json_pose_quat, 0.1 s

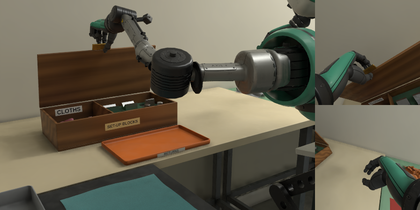R 495 -210 242, 0 51 -86, 100 0 0, 18, tips 15 31 124, 24 63 125, 6 63 125, -10 41 66, -21 39 60. L 662 450 299, 55 1 -84, -84 -1 -55, 16, tips 15 -31 124, 24 -62 125, 6 -62 125, -10 -40 66, -22 -39 59. Base. Camera -514 946 434, 82 -50 -27, -52 -85 -1
{"right": {"position": [0.495, -0.210, 0.242], "rotation": [0.187, -0.682, -0.683, -0.184], "gripper": 0.018, "thumb": [0.015, 0.031, 0.124], "index": [0.024, 0.063, 0.125], "middle": [0.006, 0.063, 0.125], "ring": [-0.010, 0.041, 0.066], "little": [-0.021, 0.039, 0.060]}, "left": {"position": [0.662, 0.450, 0.299], "rotation": [0.203, -0.681, 0.675, -0.199], "gripper": 0.016, "thumb": [0.015, -0.031, 0.124], "index": [0.024, -0.062, 0.125], "middle": [0.006, -0.062, 0.125], "ring": [-0.010, -0.040, 0.066], "little": [-0.022, -0.039, 0.059]}, "base": [0.000, 0.000, 0.000]}

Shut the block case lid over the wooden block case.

{"right": {"thumb": [0.015, 0.030, 0.124], "index": [0.024, 0.064, 0.125], "middle": [0.006, 0.064, 0.125], "little": [-0.021, 0.040, 0.059]}, "left": {"position": [0.656, 0.450, 0.297], "rotation": [0.205, -0.680, 0.674, -0.203], "thumb": [0.015, -0.031, 0.125], "index": [0.024, -0.062, 0.126], "middle": [0.006, -0.063, 0.125], "ring": [-0.010, -0.040, 0.067], "little": [-0.021, -0.039, 0.059]}}
